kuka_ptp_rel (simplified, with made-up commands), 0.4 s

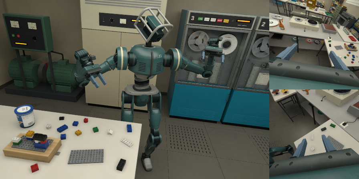R joints 12 58 34 117 -83 99 -23, 393 -371 382, 54 52 -66, 73 -68 6, 52. L joints 3 68 63 129 -74 90 10, 330 356 513, 80 -42 -43, -46 -89 3, 110. Torso joints 453. Base. Camera 1333 -388 818, -87 20 -44, 19 98 7

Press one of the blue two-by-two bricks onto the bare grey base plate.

R: PTP_REL {A1 -11.31, A2 -3.90, A3 10.86, A4 -7.17, A5 -8.05, A6 0.73, A7 -8.77}
L: PTP_REL {A1 0.06, A2 0.15, A3 0.03, A4 -0.06, A5 0.09, A6 0.01, A7 0.07}
